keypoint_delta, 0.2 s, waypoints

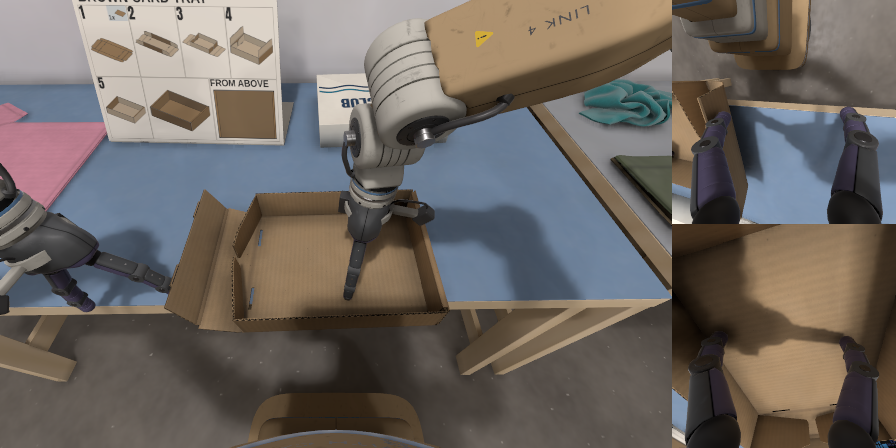R 37 419 266, -7 100 2, -23 0 -97, 126, tips 0 -75 146, 0 75 146. L -288 382 169, 26 96 -8, -97 25 -3, 126, tips 0 75 146, 0 -72 147. Base. Head 0 52. Camera 1234, 0 79 62, 100 0 0

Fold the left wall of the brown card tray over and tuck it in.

R500507501497503488502497502t500507502i500493502 L502500502500499499500499501t500499500i500493496 B500500500
